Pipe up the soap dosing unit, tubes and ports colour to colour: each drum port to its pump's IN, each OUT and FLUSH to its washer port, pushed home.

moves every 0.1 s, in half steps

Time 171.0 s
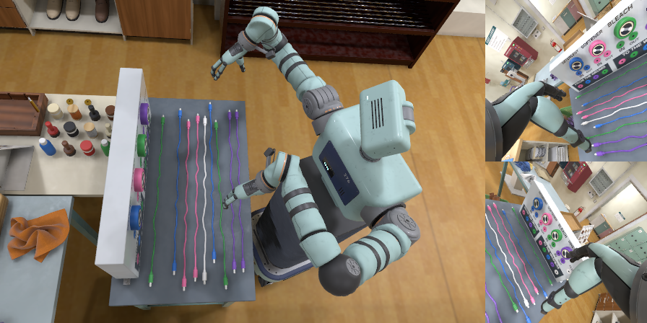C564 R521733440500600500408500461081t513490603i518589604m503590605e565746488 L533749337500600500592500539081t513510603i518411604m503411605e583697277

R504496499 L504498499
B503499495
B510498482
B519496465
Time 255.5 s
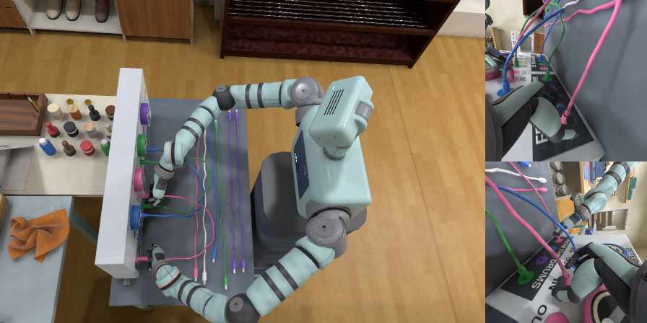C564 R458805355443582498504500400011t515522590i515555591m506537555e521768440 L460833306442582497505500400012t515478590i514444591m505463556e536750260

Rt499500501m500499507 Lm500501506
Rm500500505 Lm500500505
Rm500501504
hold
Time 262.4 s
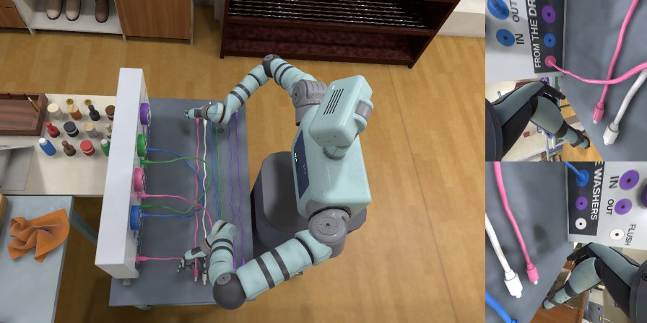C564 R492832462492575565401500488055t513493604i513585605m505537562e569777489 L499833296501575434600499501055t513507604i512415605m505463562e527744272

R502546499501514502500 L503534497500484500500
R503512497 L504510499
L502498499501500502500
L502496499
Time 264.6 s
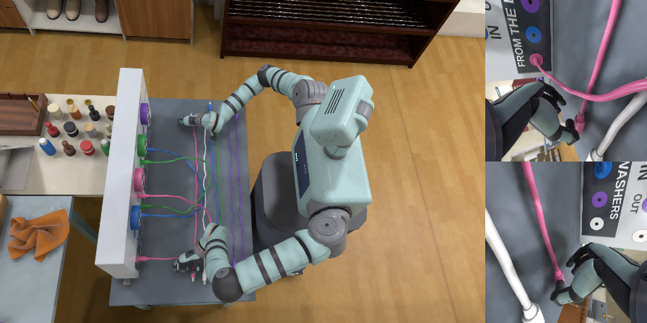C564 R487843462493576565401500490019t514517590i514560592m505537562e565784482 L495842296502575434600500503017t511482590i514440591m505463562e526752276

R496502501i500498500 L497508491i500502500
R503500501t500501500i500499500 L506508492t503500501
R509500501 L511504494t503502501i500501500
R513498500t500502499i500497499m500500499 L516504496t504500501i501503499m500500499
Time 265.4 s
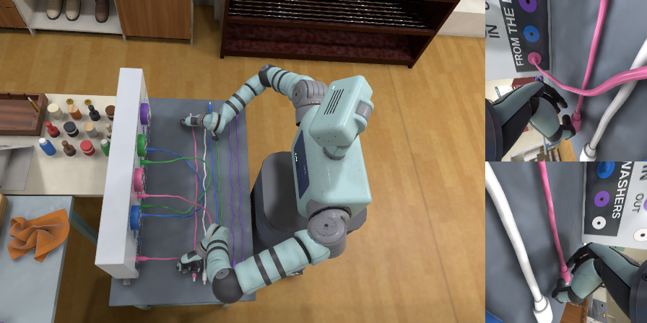C564 R489845462493576565401500490014t514521591i514558591m505536563e567784482 L497843295502575434600499503007t509474587i515446590m505463561e526753276

R511502496 L513510502t505507504
R509500497 L515510499t509508505
R510498499 L515508499t510509505
Ri500499500 Lt512509505
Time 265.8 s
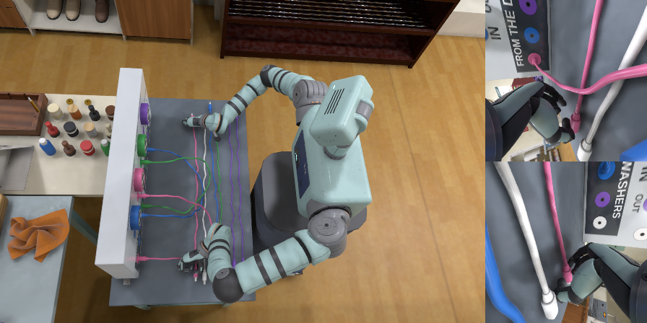C564 R491845462493576565401500490014t514521590i514559591m505536563e568785483 L498843296502575434600499503012t507477588i514442592m505463562e526754276

Rt501500500 Lt514507505
Lt515505504
Lt516505504
Lt514504504
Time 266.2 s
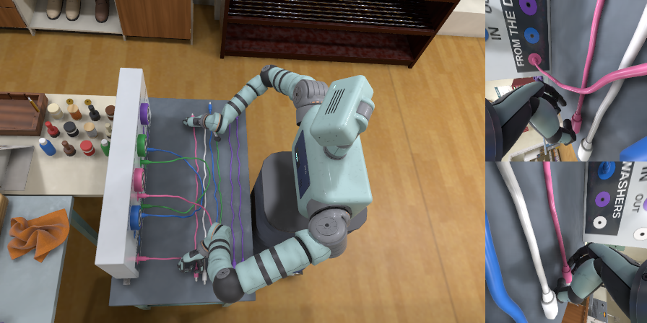C564 R491845462493576565401500490014t514521590i514558591m505536563e568785483 L498843296502575434600499503015t507480589i514442592m505463562e526754276

L504510494501500502500t518510504i499495500
Rt501499500 L504498494t520517503i499490500
L507488495t522525506i499485505
L505486496t520530506i499483511
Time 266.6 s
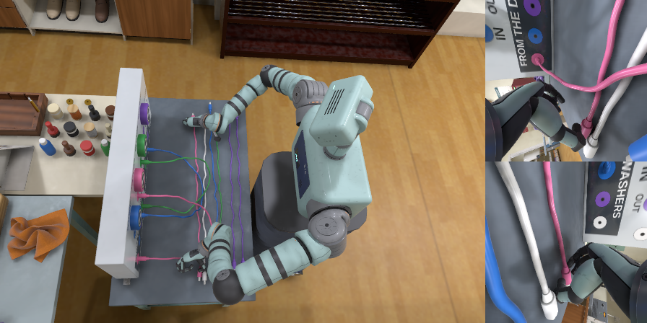C564 R491845462493576565401500490014t514520590i514558591m505536563e568785483 L498841296502575434600499502032t516492592i513432593m505463562e526752275

Rt501500501i500500501 L505488496t515527506i500483512
L505492496t511519502
L503492497t491501505
L504492499t486492506
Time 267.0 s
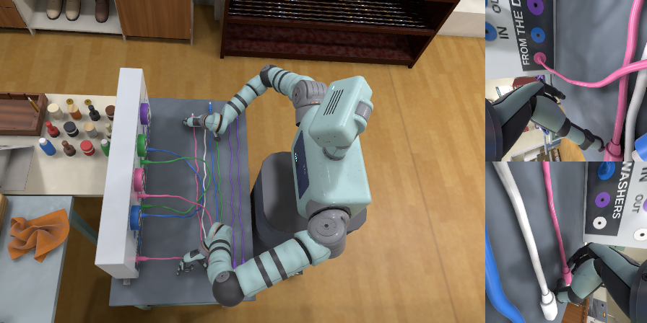C564 R491845462493576565401500490014t514520591i514558592m505536563e568785483 L499839296502575434600500503065t526516601i513415605m505463562e526751274

Lt486490505
L504494501t491493502
L504494499t495496501
L504494499
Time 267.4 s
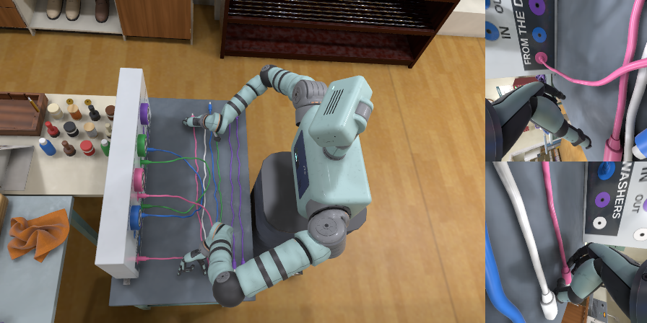C564 R491845462493576565401500490014t514520591i514558592m505536563e568785483 L499838296502575434600500503055t514507604i513415605m505463562e527750274

Ri500501500 L504494501
L504494501t499500500
L504494499
hold
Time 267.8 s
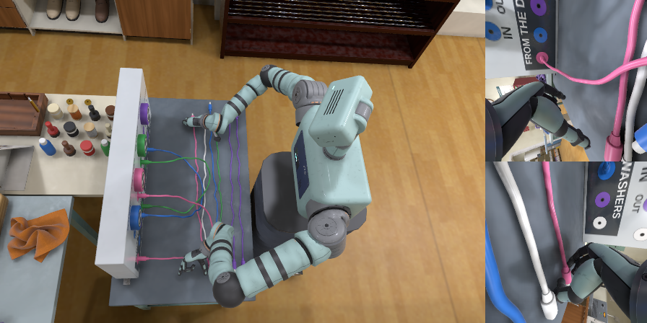C564 R491845462493576565401500490014t514521591i514558592m505536563e568785483 L500838296502575434600500503055t513507604i513415605m505463562e527750273

Rt502500500 L504494499
hold
L503494501
L502496499
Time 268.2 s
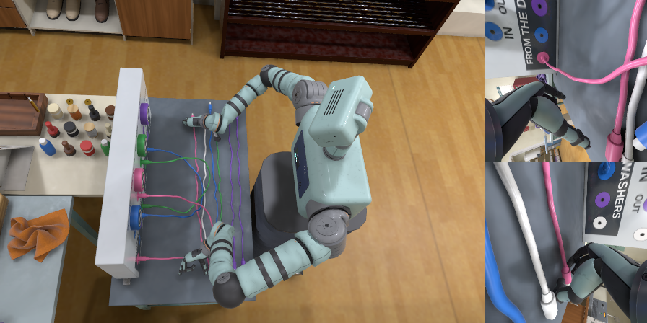C564 R491845462493576565401500490014t514521591i514558592m505536563e568785483 L500837296502575434600500503055t513507604i513415605m505463562e527749273

hold
hold
L505498502500498500500
L515500514500486500500e492506520
L525502523500476500500
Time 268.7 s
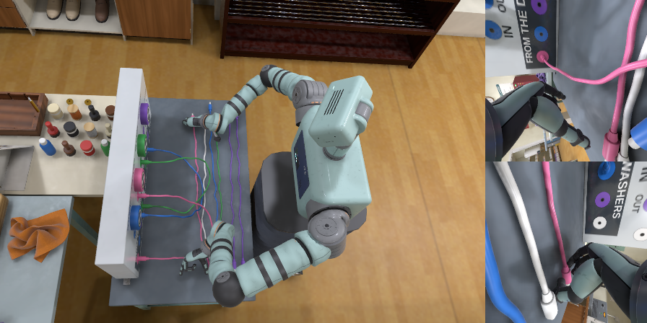C564 R491845462494576565401500490014t514521591i514558592m505536563e568784483 L502837297505575434600500507055t513507604i513415605m505463562e526750275

Rt501500500 L526504525500476500500
L522508520500480500500
L512512510500488500500
L505516502
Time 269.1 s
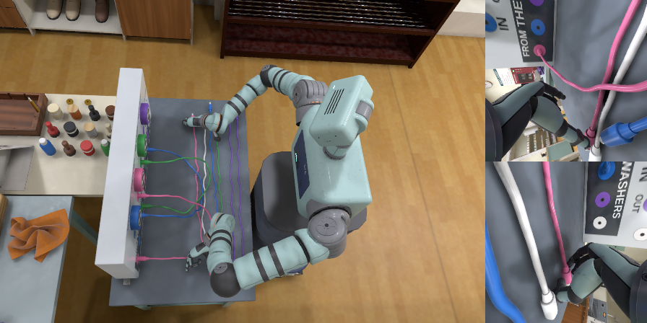C564 R491845462493576565401500490014t514521590i514558592m505536563e568784483 L506839301514575436598500521055t513507604i513415605m505463562e525754280

Ri500499500 L502516499
L501514497
L502510499
hold
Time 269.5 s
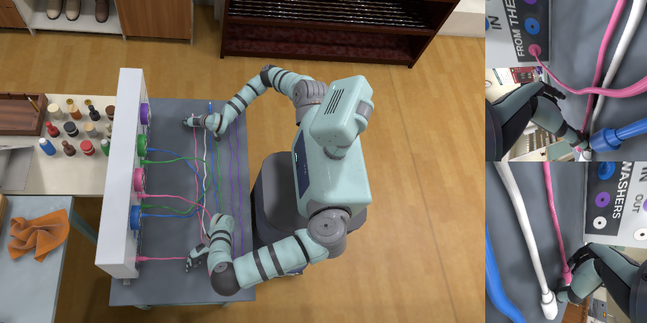C564 R491845462493576565401500490014t514521590i514558592m505536563e568784483 L506843301515575436598499522056t511508604i513415605m505463562e525757281

Rt500501500 Lt503498501
hold
Lt504498501
L501500497501502502500
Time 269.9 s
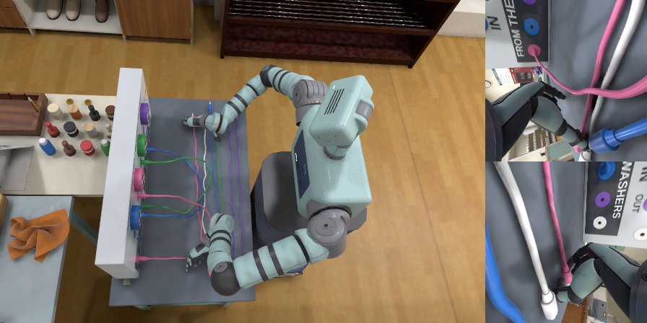C564 R491845462493576565401500490014t514521590i514558592m505536563e568784483 L506843301515575436598499522056t510507604i513415605m505463562e525757281

Rt500500501 L501500496499504504500t505498501
L496500495499506509500
L490502491498506507500t506497501
Ri500500499 L486502486t506495502
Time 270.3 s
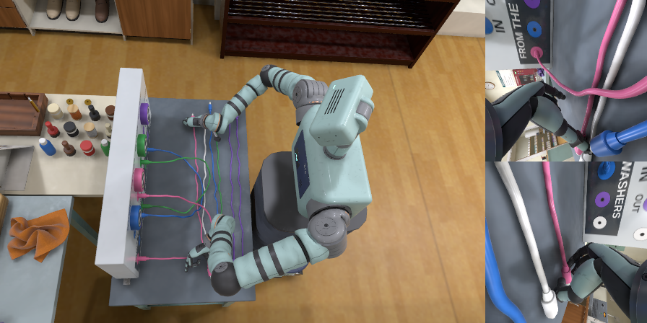C564 R491845462493576565401500490013t514522590i514558592m505536563e568784482 L505843301511575435598502519058t511510603i513415605m505463562e525757281

Rt501499500 L482502479t506493502
L479502476t507491503
Ri500500501 L479502476t507490503
Rt501498501 L482502481t507489503
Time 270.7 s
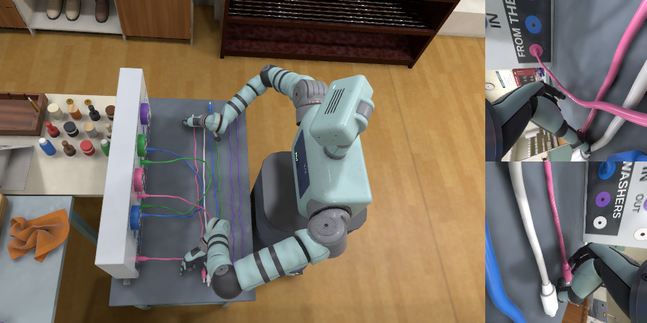C564 R491845462494576565401500490013t514521590i514558591m505536563e568784482 L500843297511575435598502519059t511511603i513415605m505463562e526755278

L490500489t507489503
Lt507488503
L500502494
Ri500501500 Lt508489503
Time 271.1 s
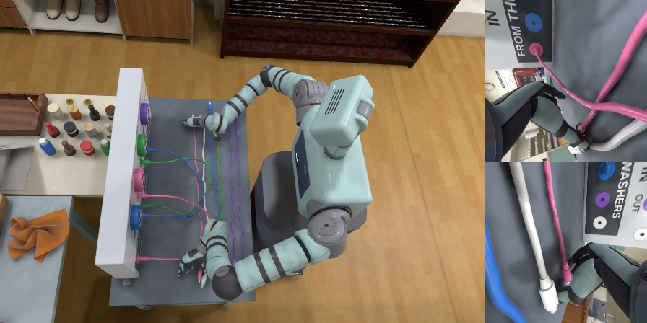C564 R491845462493576565401500490014t514521590i514558592m505536563e568784482 L499842296511575435598502518057t511509604i513415605m505463562e526755278

Lt508489503
L501502496t508489503
L508502497t508489503
L515502499
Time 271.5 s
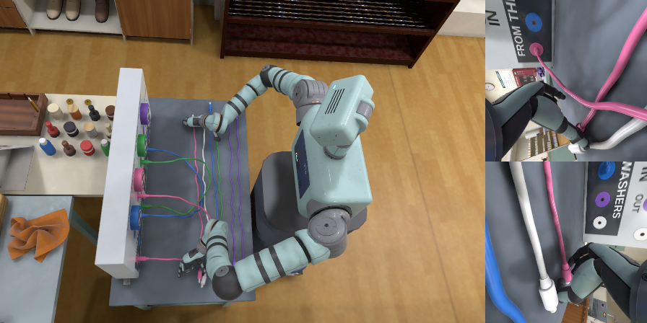C564 R491845462493576565401500490014t514521590i514558591m505536563e568784482 L499842296511575435598502518055t512507604i513415605m505463562e526755278

L521502499
L525504498
L526506497t509498500
L524502496t509502499
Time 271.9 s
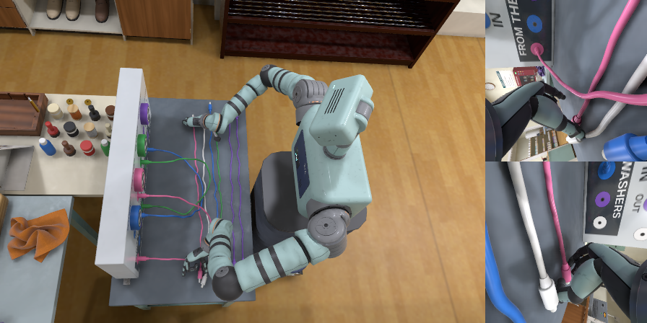C564 R491845462494576565401500490015t514520590i514558591m505536563e568784482 L504842297510575435598502518042t511494607i513415605m505463562e526756278

L517492494t510507498
L511486496t510511498
L506488498t507511498
Lt504510498
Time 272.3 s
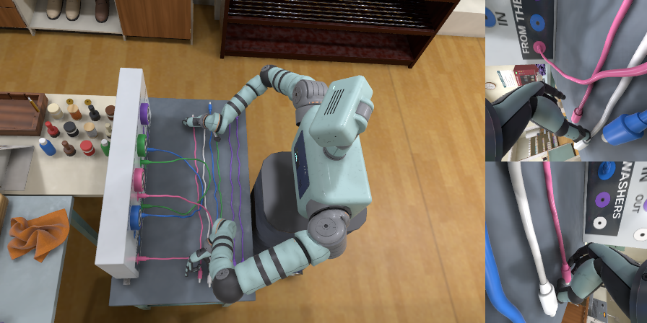C564 R491845462494576565401500490015t514520591i514558591m505536563e568784483 L506840297510575435598503518050t519502605i513415605m505463562e526754276

Lt501508498
Ri499500500 Lt499506499
Rt501500500 Lt497503499
Lt496501500
